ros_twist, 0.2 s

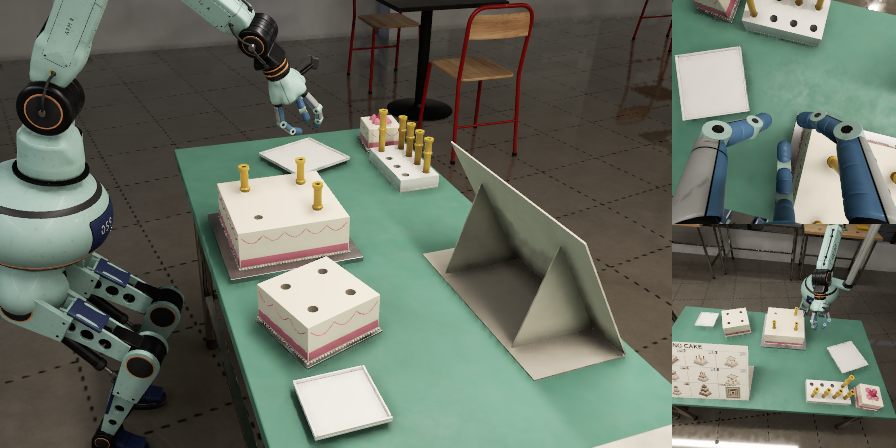R 521 105 203, 39 26 -88, 11 -97 -23, 35, tips 0 -25 146, 22 12 147, -22 13 146. Base. Camera 617 -1393 779, -1 87 -50, 100 2 1

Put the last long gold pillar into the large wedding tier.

twist: {linear: {x: 0.148, y: 0.174, z: -0.019}, angular: {x: 0.09, y: -0.12, z: 0.12}}
gripper: {position: 0.035}
thumb: {thumb_x: 0.000, thumb_y: 0.000, thumb_z: 0.000}
index: {index_x: 0.000, index_y: 0.000, index_z: 0.000}
middle: {middle_x: 0.000, middle_y: 0.000, middle_z: 0.000}
cmd_vel: {linear: {x: 0.000, y: 0.000}, angular: {z: 0.00}}
